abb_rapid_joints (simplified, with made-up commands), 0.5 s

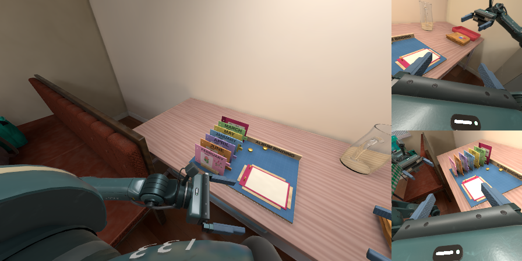R joints -33 48 39 127 -62 66 -59, 336 -279 1018, 45 83 -34, 88 -47 1, 110. L joints 18 55 -56 142 -136 19 1, 295 3 983, 32 -93 -20, -95 -33 1, 110. Torso joints 403. Base. Head 23 37. Camera 109 34 1345, 73 31 -61, 39 -92 0
T_ROB_R: MoveAbsJ [-33.1,47.9,39.1,127.0,-61.8,66.0,-58.9], v10, fine, tool0;
T_ROB_R: g_MoveTo 110.0;
T_ROB_L: MoveAbsJ [18.1,55.3,-56.4,141.7,-136.2,19.1,0.8], v10, fine, tool0;
T_ROB_L: g_MoveTo 110.0;
Set_torso [403.4];
Set_base [0.0,0.0,0.0];
Set_head [23.1,37.2];

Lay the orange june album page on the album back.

T_ROB_R: MoveAbsJ [-33.2,47.8,39.3,127.2,-61.8,66.1,-58.9], v400, fine, tool0;
T_ROB_L: MoveAbsJ [18.0,55.3,-56.3,141.8,-136.4,19.1,0.8], v300, fine, tool0;
Set_base [94.6,-1.7,12.7];
